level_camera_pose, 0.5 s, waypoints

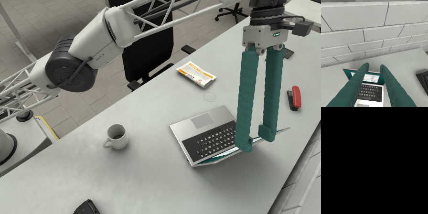R 295 475 260, 19 88 -43, -91 -1 -41, 60. Camera 1535, 3 79 61, 100 -4 0
R574619315519588457409499459060

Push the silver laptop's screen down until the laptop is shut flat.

R577631309519588457409499459060
